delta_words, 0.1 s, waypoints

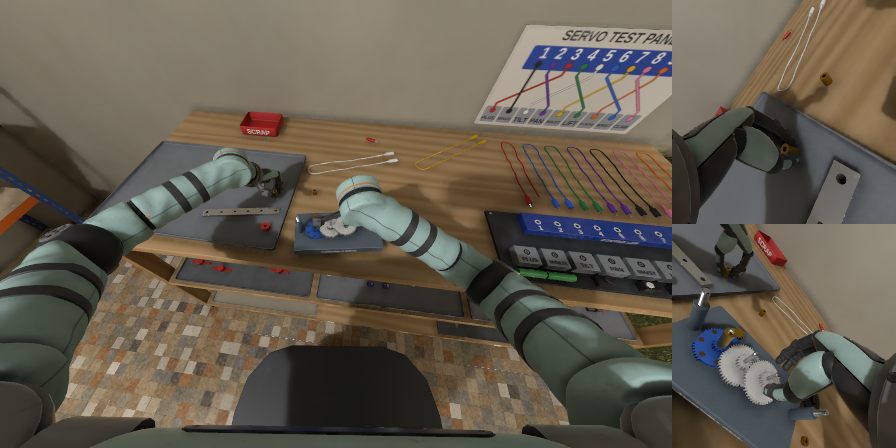R 24 468 343, 0 100 0, -5 0 100, 30, tips 13 18 105, 20 60 106, 5 61 105. L -192 529 483, 0 100 0, -37 0 -93, 9, tips 12 -27 104, 20 -48 105, 5 -50 106. Base. Head 1 48. Camera 553, 0 82 57, 100 0 0

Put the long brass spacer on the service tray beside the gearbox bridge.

R down 18 near 1 tipaway 0 close 4t500504500i500497500m500497500 L up 9 near 1 ccw 1 open 4t500502500i500497500m500498500 B500500500 E501501
